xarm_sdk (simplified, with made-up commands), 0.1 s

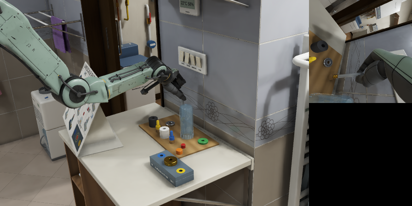R 790 173 157, 57 -15 -81, 42 90 13, 0, tips 19 43 149, 22 67 150, 8 53 77, -13 50 68. Base. Camera 6 -1056 753, 43 81 -39, 87 -49 -7
arm.set_servo_cartesian([790.1, 173.0, 157.3, 171.0, 35.1, 149.9])
arm.set_gripper_position(0)
arm.move_thumb(19.0, 43.1, 148.6)
arm.move_index(22.2, 66.9, 150.1)
arm.move_middle(8.2, 53.4, 76.6)
arm.move_ring(-13.4, 50.1, 68.4)
base.move(0.0, 0.0, 0.0)

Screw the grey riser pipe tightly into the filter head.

arm.set_servo_cartesian([785.6, 172.6, 169.7, 171.1, 35.0, 149.9])
arm.move_thumb(20.9, 51.1, 146.6)
arm.move_index(23.1, 60.4, 148.1)
arm.move_middle(8.2, 53.9, 75.4)
arm.move_ring(-13.3, 50.9, 67.6)
base.move(-0.1, 0.0, 0.0)
